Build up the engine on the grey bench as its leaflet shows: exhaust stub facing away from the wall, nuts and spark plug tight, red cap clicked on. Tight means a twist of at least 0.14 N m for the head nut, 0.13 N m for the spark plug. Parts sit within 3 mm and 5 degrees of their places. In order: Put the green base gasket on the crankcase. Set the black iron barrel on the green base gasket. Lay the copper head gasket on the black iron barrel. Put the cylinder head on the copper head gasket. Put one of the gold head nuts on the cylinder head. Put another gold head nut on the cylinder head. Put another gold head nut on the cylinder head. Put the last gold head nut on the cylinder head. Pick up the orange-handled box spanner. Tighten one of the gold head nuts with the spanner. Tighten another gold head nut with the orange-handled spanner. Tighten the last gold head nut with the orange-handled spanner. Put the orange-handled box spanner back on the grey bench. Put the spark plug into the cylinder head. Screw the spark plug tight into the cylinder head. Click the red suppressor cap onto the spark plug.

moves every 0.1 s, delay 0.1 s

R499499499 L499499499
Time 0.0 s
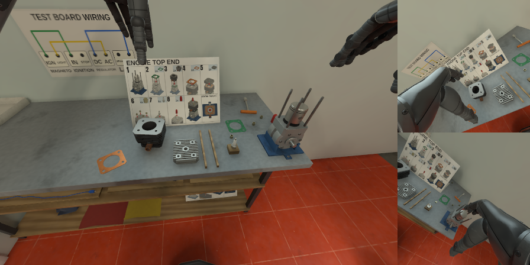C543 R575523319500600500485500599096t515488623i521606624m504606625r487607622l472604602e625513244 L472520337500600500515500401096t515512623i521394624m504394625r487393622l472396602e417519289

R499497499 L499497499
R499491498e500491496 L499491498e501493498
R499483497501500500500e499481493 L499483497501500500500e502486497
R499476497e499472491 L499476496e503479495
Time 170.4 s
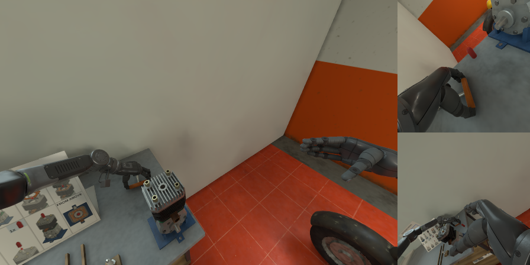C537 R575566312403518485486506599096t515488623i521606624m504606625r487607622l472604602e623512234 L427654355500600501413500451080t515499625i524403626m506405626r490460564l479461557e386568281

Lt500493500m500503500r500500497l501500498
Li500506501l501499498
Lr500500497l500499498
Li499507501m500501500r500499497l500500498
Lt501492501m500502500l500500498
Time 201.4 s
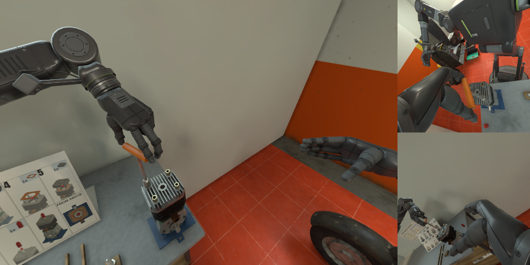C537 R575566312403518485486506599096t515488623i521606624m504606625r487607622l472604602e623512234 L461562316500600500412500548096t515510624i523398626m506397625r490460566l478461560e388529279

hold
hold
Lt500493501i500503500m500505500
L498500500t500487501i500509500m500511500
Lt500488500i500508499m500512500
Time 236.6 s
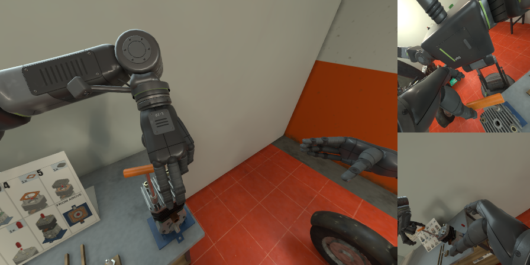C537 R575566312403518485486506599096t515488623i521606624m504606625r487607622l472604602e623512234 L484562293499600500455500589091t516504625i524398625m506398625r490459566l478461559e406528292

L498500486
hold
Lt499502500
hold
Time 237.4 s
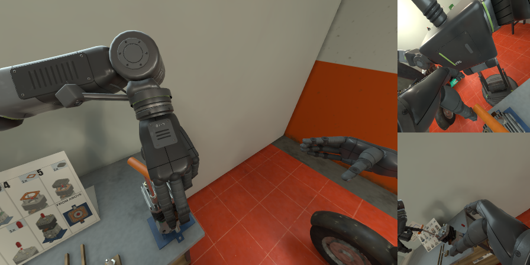C537 R575565312403518485486506599096t515488623i521606624m504606625r487607622l472604602e623512234 L485562288499600500455500589094t515508624i524398625m506398625r490459566l478461559e405528292

hold
hold
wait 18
L499493500t500497500i500504500m500503500
L499488500t500491500i500509500m500509500
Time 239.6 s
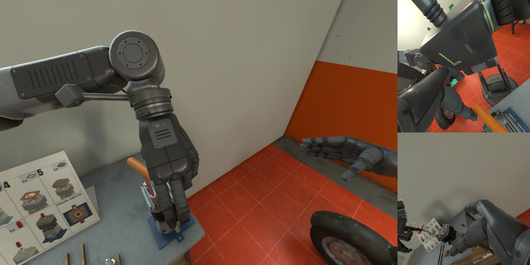C537 R575565312403518485486506599096t515488623i521606624m504606625r487607622l472604602e623512234 L485562288499600500455500589095t515508624i524398625m506398625r490459566l478461559e405528292

L499484500t500488500i500512500m500512500
L498485500500498500500t500489500i500511500m500512500
L497490501500489500500t500489500i500510500m500511500e492492492
L496495502500477500500t500490500i499505500m500505500e480492485
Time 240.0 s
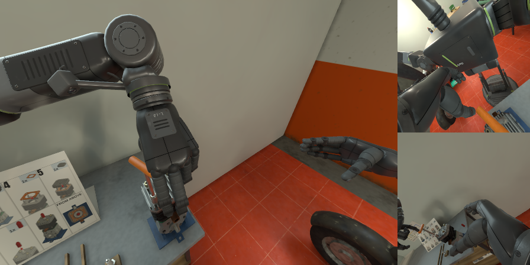C537 R575565312403518485486506599096t515488623i521606624m504606625r487607622l472604602e623512234 L484556288499600500453500588068t515495625i524412626m506412625r490459566l478461559e404525290

L493499503500461500500t500499500i500501500m500501500e467491474
L492500505500448500500t500499500i500501500m500502500e460489464
L491500506500441499500t501484498i500510499m500510498r500500498l501500499e459485455
L492499506500440499500t500499500i500502500m500502500r500500501l501500500e465480451
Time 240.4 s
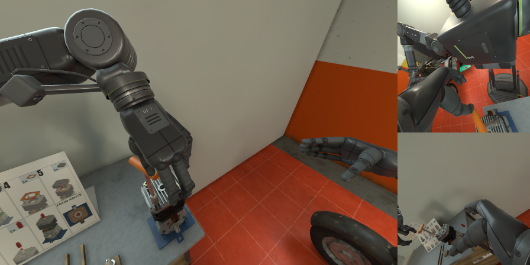C537 R575566312403518485486506599096t515488623i521606624m504606625r487607622l472604602e623512234 L483556290499600500419499559059t515490625i524416626m506416625r490459566l478461559e394523282

L492499505500440499500e474474449
L493499505500440500500r500500501l500500501e484469450
L493499505501442500500e495463451
L493499506501443500500e507458453
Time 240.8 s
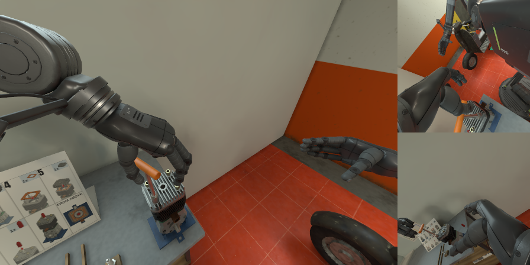C537 R575566312403518486486506599096t515488623i521606624m504606625r487607622l472604602e623512234 L480556292500600499402499482055t515488625i524418626m506418625r490459566l479461559e384513263

L492499506501443500500e519453455
L492499506501443500500e532450459
L492499506500443500500e540454472
L492500507500443501500e541466493
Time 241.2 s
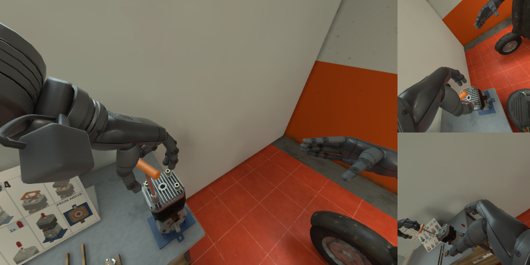C537 R575565312403518485486506599096t515488623i521606624m504606625r487607622l472604602e623512234 L478556294501600499442499419056t515489625i524418626m506418625r490459566l479461560e390496246

L492500508500441501500e540478515
L491500509501441501500e540488532
L491500508500441501500e540494542
L491500507500440501500e545493536
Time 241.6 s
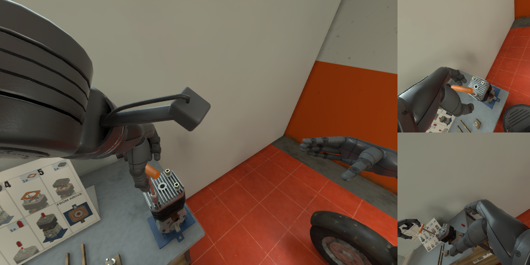C537 R575565313403518485486506599096t515488623i521606624m504606625r487607622l472604602e623512235 L475556297502600500525499403056t515489625i524418626m506418625r490459566l479461560e408486253

L492500506499440501500
L493500506499441501500
L493500505499441501500
L492500506499441501500e542495510
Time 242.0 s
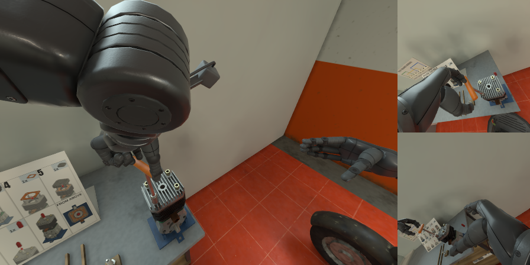C537 R575566312403518485486506599096t515488623i521606624m504606625r487607622l472604602e623512234 L472556299502600500582499443056t515489625i524418626m506418625r490459566l479461560e422483259

L492500506499448501500e533498509
L493500505500459501500
L495500503500476500500
L497500501500490500500
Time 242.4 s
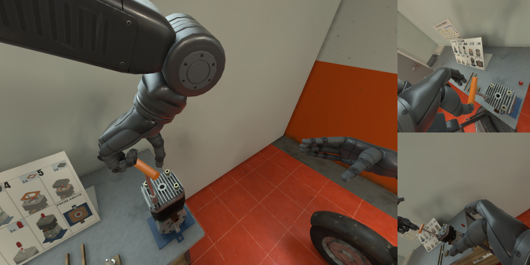C537 R575566312403518486486506599096t515488623i521606624m504606625r487607622l472604602e622512234 L470556301500600500600500510056t515489625i524418626m506418625r490459566l479461560e434482262

hold
hold
hold
L499504504499501500500
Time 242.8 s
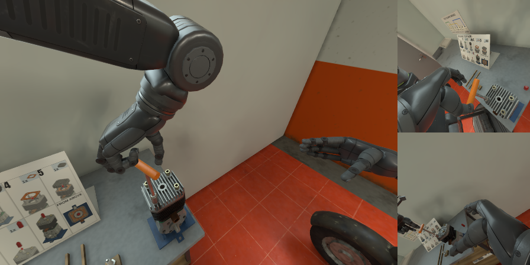C537 R575566312403518485486506599096t515488623i521606624m504606625r487607622l472604602e623512234 L469556301500600500598500519056t515489625i524418626m506418625r490459566l479461560e435483263

L498510507
L498514507499501500500
L498514504500504500500
L499510501500517500500
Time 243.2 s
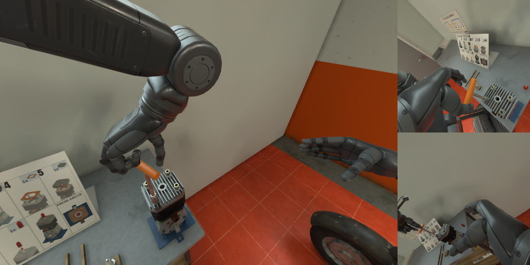C537 R575566312403518486486506599096t515488623i521606624m504606625r487607622l472604602e623512234 L469559302500600499598500518056t515489625i524418626m506418625r490459566l479461560e435484265

L498504499500532500500
L498500499500541499500
L497499500500543499500
L497499501500544500500e463510500
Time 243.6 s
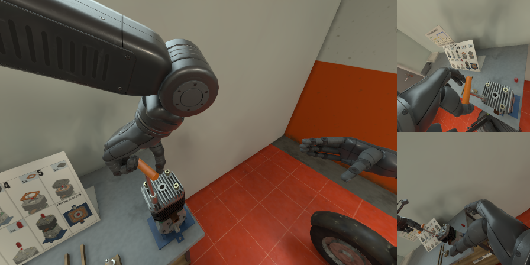C537 R575566312403518485486506599096t515488623i521606624m504606625r487607622l472604602e622512234 L469562302500600499598500482056t515489625i524418626m506418625r490459566l479461560e430484264

L497499502501541500500
L498500502501527500500
L498499501500512500500
L500500501500502500500
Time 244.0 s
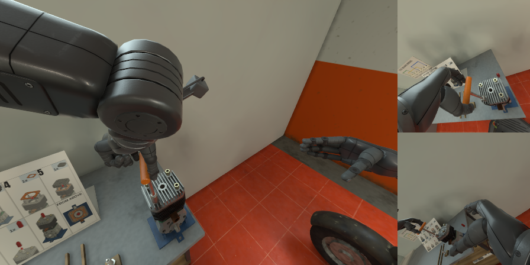C537 R575565312403518486486506599096t515488623i521606624m504606625r487607622l472604602e623512234 L469562303500600500576500435057t516489625i523417626m506418625r490459566l479461560e417488264

hold
L499500501t499499500
Lt499499499
L497500500500509499500
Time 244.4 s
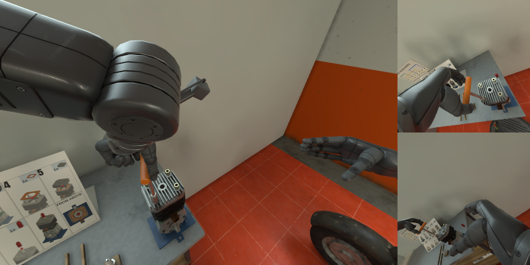C537 R575566312403518485486506599096t515488623i521606624m504606625r487607622l472604602e623512234 L469562303500600500575500434057t516489625i523417626m506418625r490459566l479461560e417488264

L498500501500524499500i501501499
L498500501500528500500t499500500
L498499501500518500500
L499499501t498499500
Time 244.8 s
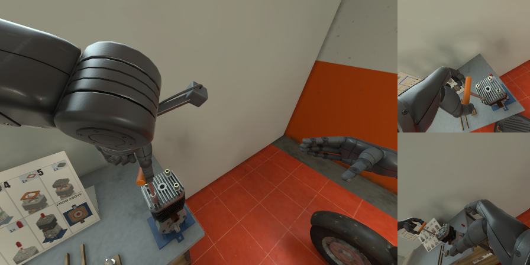C537 R575565312403518485486506599096t515488623i521606624m504606625r487607622l472604602e623512234 L469562303500600500558500419057t516489624i524417625m506418625r490459566l479461560e410490263

hold
Li501502501
hold
hold
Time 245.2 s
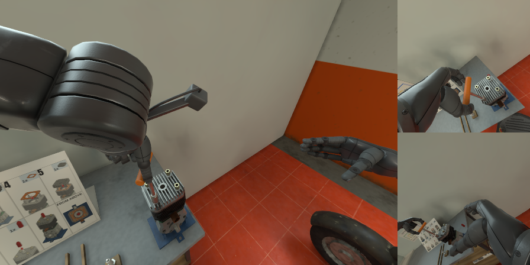C537 R575566312403518486486506599096t515488623i521606624m504606625r487607622l472604602e623512234 L469562303500600500554500416057t515489624i524417625m506418625r490459566l479461560e408491263

L498500501500515500500t498498500
L498500502500528500500
L498500502500525500500
L498500501500512500500t497498501
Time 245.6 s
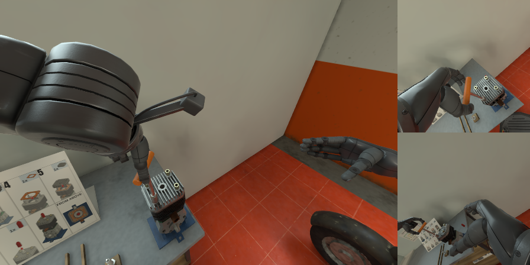C537 R575565312403518485486506599096t515488623i521606624m504606625r487607622l472604602e623512234 L468562303500600500539500408057t515489624i524417626m506418625r490459566l479461560e403494263

hold
hold
Li501502500
L499500501500508499500t498493499i500504499m500504499r500500499l500500499
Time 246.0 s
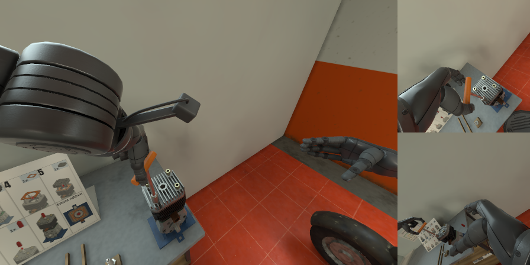C537 R575565312403518486486506599096t515488623i521606624m504606625r487607622l472604602e623512234 L469562303499600500529500404057t516490625i523417626m506418625r490459566l479461560e400496262

L498500501500521499500t500483497i500509499m500509498r500500497l500500497
L498500502500525499500t501472494i500514498m500513497l501500497e474518495
L498500502500516500500t500476495i500513499m500508498r500500497
Lt497489498i501509499m500500501r500500497l501499497
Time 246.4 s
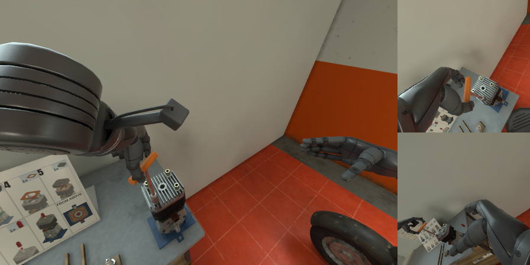C537 R575565312403518485486506599096t515488623i521606624m504606625r487607622l472604602e623512234 L469562303500600500510500401044t520481624i522418625m506426623r490459564l479461557e394500261

L500499500500502500500t494498500i501506500m500494502
Lt493502500i502504500m500493502r500500497
L499500501500503500500t493504501i502502500m500494501r500500497l500500498
L499500501500510500500t493505500r500499498l500499498
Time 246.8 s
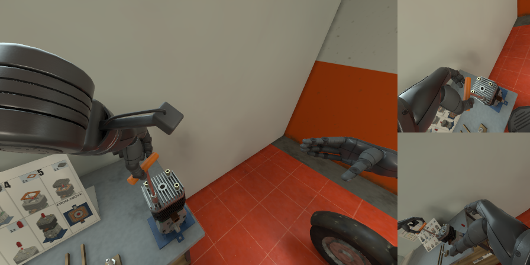C537 R575566312403518486486506599096t515488623i521606624m504606625r487607622l472604602e623512234 L469562304500600500506500400042t522479624i521419625m506424624r490460561l479460555e393501261

L499500500500517500500t493505500i502501500m500497500l500499500
L499500500500515499500t494504500i502500500m500498500r500499501
Lt494503500m500498500r500500503l500501502
L500500500500503500500l500501503
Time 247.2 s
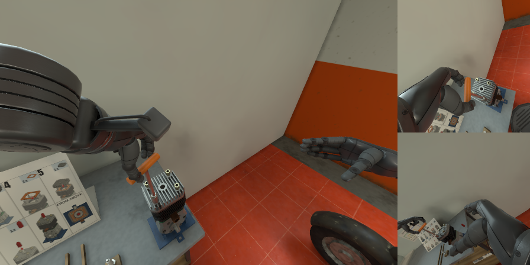C537 R575566312403518485486506599096t515488623i521606624m504606625r487607622l472604602e623512234 L469562304500600500491500400050t522484624i521419625m506420625r490459559l479459553e389505260

Lt493502500r500501503
Li503500500l500500502
L500500500500499500500t493503501i502498501m500497501
L500500500500493499500t493511501i502493501m500489501r500500502l500500502
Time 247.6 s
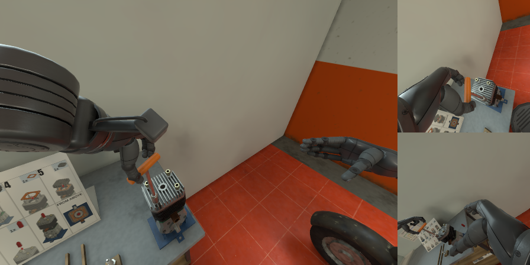C537 R575566312403518486486506599096t515488623i521606624m504606625r487607622l472604602e623512234 L469562304500600500490500401053t522486624i521418625m506419625r490460563l478460556e389505260

L500500499500488499500t493519500i503485501m500481500l501501502
L499499500499485500500t496519499i502484500m500481499r500500502l501501502
L499499500499487501500t498514498i501488499m500488499r500500502l500500501
Lt500506499i500493499l500500501
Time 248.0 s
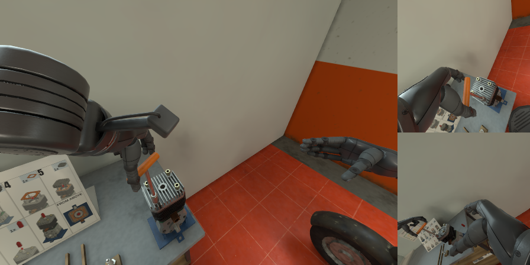C537 R575566312403518485486506599096t515488623i521606624m504606625r487607622l472604602e623512234 L469562303500600500504500400087t515504625i523403626m506401626r490460565l479461559e392502261

hold
hold
hold
hold
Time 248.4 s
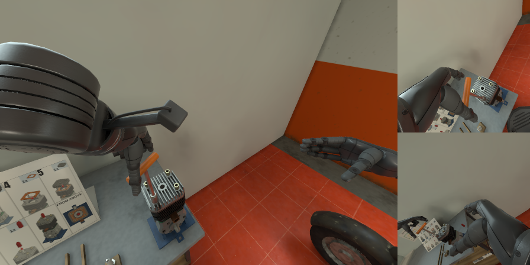C537 R575566312403518485486506599096t515488623i521606624m504606625r487607622l472604602e623512234 L469562303500600499510499401096t515510624i524396625m506396625r490460566l479461560e394501262

hold
hold
hold
L498500501
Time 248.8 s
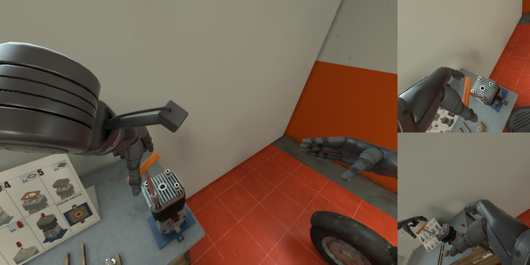C537 R575566312403518485486506599096t515488623i521606624m504606625r487607622l472604602e623512234 L469562303500600499510499400096t515510624i524396625m506396625r490460566l479461560e394501262

hold
L498500501
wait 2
L498500501500506499500
L498500501501514499500e486510495
L498499502501524499500
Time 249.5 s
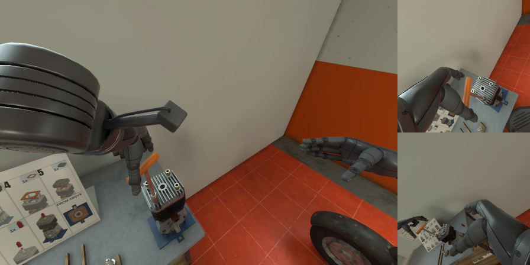C537 R575566312403518485486506599096t515488623i521606624m504606625r487607622l472604602e623512234 L468562304500600499507499400096t515510624i524396625m506396625r490460566l479461560e393501262

L498499502501530500500
L498499502500528500500
L498499501500522500500
L499499501500512499500
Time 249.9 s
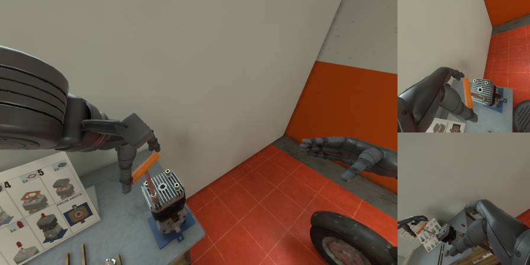C537 R575566312403518486486506599096t515488623i521606624m504606625r487607622l472604602e623512234 L468562304500600500473500404096t515510624i524396625m506396625r490460566l479461560e384510260

hold
hold
L499500500500500500500
hold
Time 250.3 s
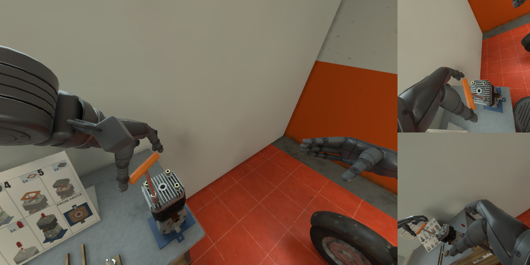C537 R575566312403518486486506599096t515488623i521606624m504606625r487607622l472604602e623512234 L469562304501600500463501407096t515510624i524396625m506396625r490460566l479461560e382513260

Lt500493500i500506500m500506500
Lt500487500i500511500m500512500
Lt500487500i500512500m500513500
Lt500489500i500511500m500512500
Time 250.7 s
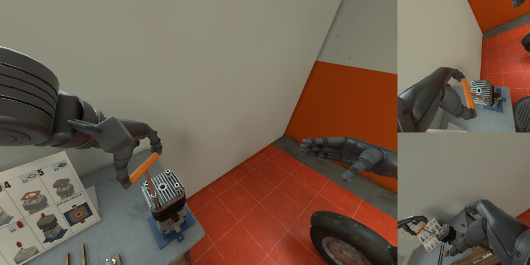C537 R575566312403518485486506599096t515488623i521606624m504606625r487607622l472604602e623512234 L469562304501600500463501407081t515501624i523405625m506405625r490460566l479461560e382513260

Lt500491501i500503501m500501500r500500499l500500499
Lt501481501i499508501m500503500r500500497l500500497
Lt501472500i499513502m500506500l501500497
Lt501475500i499515502r500500497
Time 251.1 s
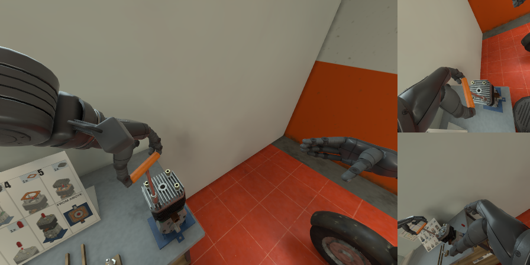C537 R575566312403518486486506599096t515488623i521606624m504606625r487607622l472604602e623512234 L468562304500600500463500407074t515497625i524404625m506413625r491460564l479461557e382513260

Lt501473498i499521500m500509499r500500497l501499497
L498499500
L498496500r499500497l500500498
L499490500t502474498m500501500r499500497l500500498
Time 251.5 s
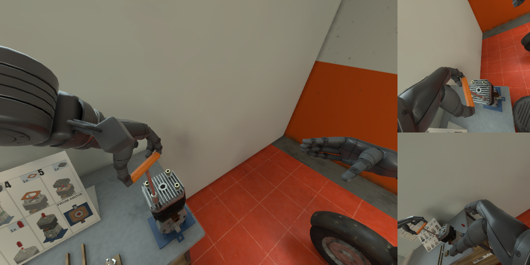C537 R575566312403518486486506599096t515488623i521606624m504606625r487607622l472604602e623512234 L468562304500600500463500407068t515495625i524403625m506421624r491460561l479460555e382513260

L499485501
L499481500t502475498i498522501r500499497l500499498e502493494
L500485503e503493496
L501493508500498500500
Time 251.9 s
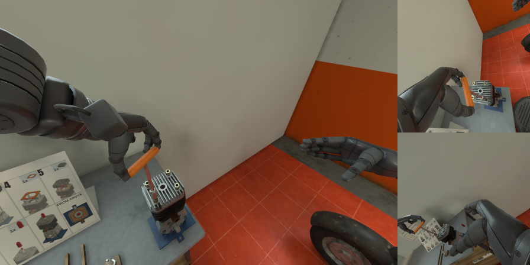C537 R575566312403518485486506599096t515488623i521606624m504606625r487607622l472604602e623512234 L468556304501600500463501407068t514495625i524402625m506422624r490459557l479460552e383510258

L502498515500496500500t504476498i498523501r500499499l500499499
L503500522500494500500
L505500527500493500500
L506499529500492500500r500498499
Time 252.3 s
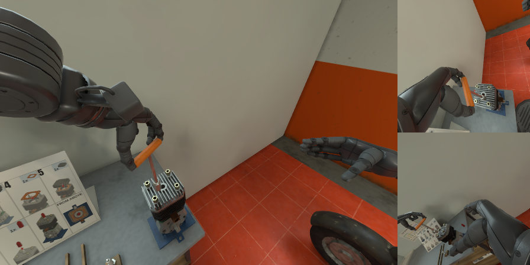C537 R575566312403518486486506599096t515488623i521606624m504606625r487607622l472604602e623512234 L470556310500600500468500405068t515495625i524402625m506422624r490458556l478459551e385509261

L506499528500492500500
L505499527500493500500
L504499524501494500500
L503499520501495499500e512495508
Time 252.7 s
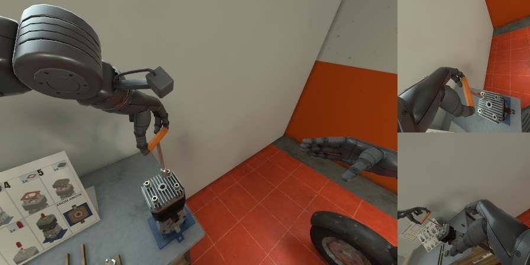C537 R575566312403518486486506599096t515488623i521606624m504606625r487607622l472604602e623512234 L472556321500600500478500402068t515495625i524402625m506422624r490457556l478459551e392507267

L501499513500496499500
L500499506
hold
L499499499501500500500
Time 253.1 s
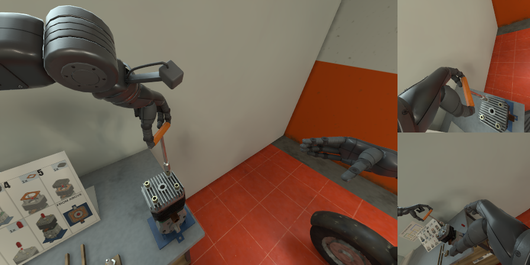C537 R575566312403518485486506599096t515488623i521606624m504606625r487607622l472604602e623512234 L473556325501600500482500402068t515495625i524402625m506422624r490457556l478459551e395506269

hold
hold
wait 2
L498501499500499500500
L498503497
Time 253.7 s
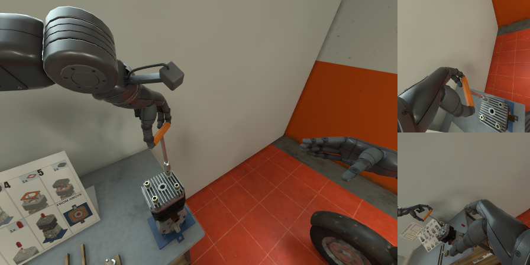C537 R575566312403518486486506599096t515488623i521606624m504606625r487607622l472604602e623512234 L474556325501600501482501402068t515495625i524402625m506422624r490457556l478459551e395506269

L498503497
Lt504476498i497524501
hold
hold
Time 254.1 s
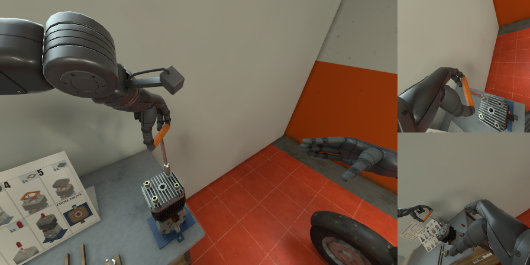C537 R575566312403518485486506599096t515488623i521606624m504606625r487607622l472604602e623512234 L473557324500600501483501401068t516495625i523402625m506422624r490457556l478459551e395506269

L498500500
L498501500500499500500
L498502500
L498502500
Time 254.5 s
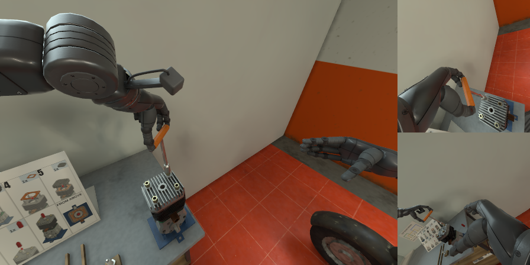C537 R575566312403518485486506599096t515488623i521606624m504606625r487607622l472604602e623512234 L473557324500600501484501401068t517495625i523402625m506422624r490457556l478459551e395506269

L499503500t501475498i499525501
L499503501
hold
hold
